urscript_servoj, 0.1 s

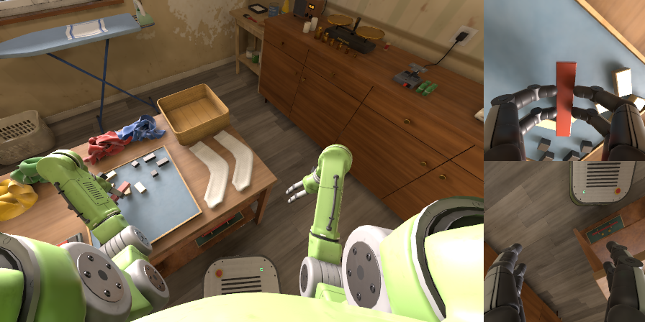R joints 17 -39 64 90 65 -154 -43, 359 -284 71, 0 0 -100, 0 100 0, 126, tips 18 -74 147, 18 74 147, -18 74 147, -18 -74 147. L joints 41 1 39 72 120 147 -37, 411 486 54, 0 0 -100, 45 89 1, 20, tips 18 19 130, 18 -17 130, -18 -18 130, -18 18 131. Torso joints 688. Base. Camera 102 -4 742, 55 -4 -84, -8 -100 0
servoj([0.3053, -0.6753, 1.1189, 1.5623, 1.1330, -2.6816, -0.7435]) # right
rq_move(0) # right
set_thumb([0.018, -0.074, 0.147]) # right
set_index([0.018, 0.074, 0.147]) # right
set_middle([-0.018, 0.074, 0.147]) # right
set_ring([-0.018, -0.074, 0.147]) # right
servoj([0.7171, 0.0252, 0.6779, 1.2649, 2.1028, 2.5689, -0.6541]) # left
rq_move(214) # left
set_thumb([0.018, 0.019, 0.130]) # left
set_index([0.018, -0.017, 0.130]) # left
set_middle([-0.018, -0.018, 0.130]) # left
set_ring([-0.018, 0.018, 0.131]) # left
set_torso([0.688])
set_base([0.000, 0.000, 0.0000])

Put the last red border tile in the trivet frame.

servoj([0.7990, -0.0531, 0.7202, 1.3149, 2.0556, 2.6190, -0.6231]) # left
rq_move(243) # left
set_thumb([0.018, 0.015, 0.128]) # left
set_index([0.018, -0.009, 0.126]) # left
set_middle([-0.018, -0.009, 0.126]) # left
set_ring([-0.018, 0.009, 0.126]) # left
set_base([0.000, 0.000, -0.0002])
